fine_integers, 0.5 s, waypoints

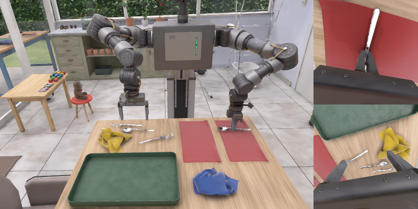R 560 -248 198, 0 0 -100, 0 -100 0, 110. L 391 277 20, 0 0 -100, 100 3 0, 6. Base. Camera 1459 -66 756, -88 -7 -48, -6 100 -4
56007,-24816,19785,31410,-8,-13,11000,39142,27723,1968,-21809,-22579,4,594,0,0,0

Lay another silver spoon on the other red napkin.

55996,-24803,19781,31411,-6,-13,11000,39147,27737,2051,-21814,-22579,8,3268,0,0,0
